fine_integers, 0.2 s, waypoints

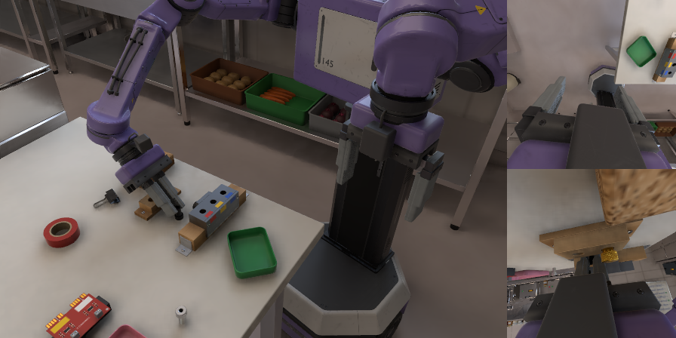R 599 -72 24, -13 70 -71, -98 -18 1, 11. L 507 297 238, 0 0 -100, 0 -100 0, 94. Camera 926 475 608, -56 -55 -62, -70 71 0
59894,-7178,2418,-19314,16216,8084,1103,50745,29720,23830,-31414,-30,-7,9400

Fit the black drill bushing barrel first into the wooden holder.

59892,-7185,2395,-19311,16217,8073,0,50752,29715,23825,-31413,-30,-7,9400
